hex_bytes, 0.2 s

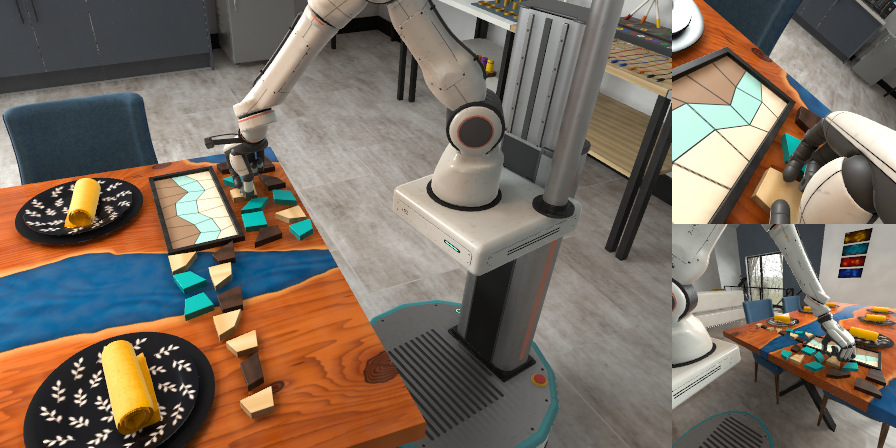R -249 781 1269, 4 100 -7, -42 8 90, 12, tips 24 43 155, 25 91 156, 9 62 106, -14 57 94, -30 56 85. Base. Camera 798, 0 57 82, 100 0 0

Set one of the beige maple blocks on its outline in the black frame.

7F68067E17508057FFDB57FA7B280D7EE86C80D800800800800800800800800800800800800
